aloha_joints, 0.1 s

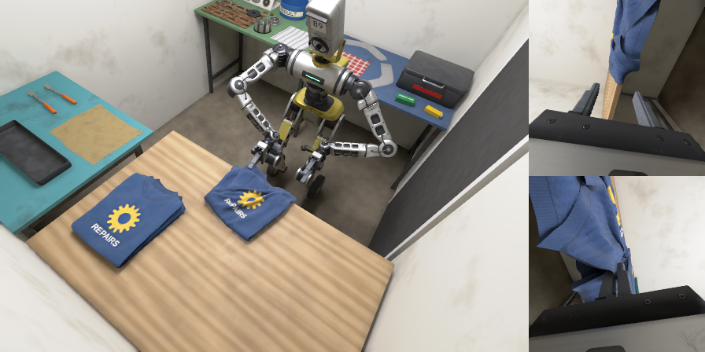R joints 80 14 -122 95 -13 -82 32, 567 -27 817, 99 7 -12, 12 2 99, 5. L joints 26 55 -77 123 -52 -70 13, 447 197 801, 100 0 -8, -8 0 -100, 60. Torso joints 314. Base. Camera 1250 403 1841, -53 -28 -80, -55 83 8
[0.455, 0.956, -1.343, 2.150, -0.909, -1.218, 0.220, 0.55, 1.392, 0.250, -2.137, 1.665, -0.221, -1.424, 0.561, 0.04, 0.314, 0.000, 0.000, 0.000]

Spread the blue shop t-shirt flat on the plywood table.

[0.455, 0.956, -1.343, 2.151, -0.908, -1.218, 0.220, 0.55, 1.444, 0.299, -2.107, 1.737, -0.136, -1.367, 0.514, 0.06, 0.314, 0.000, 0.000, 0.000]
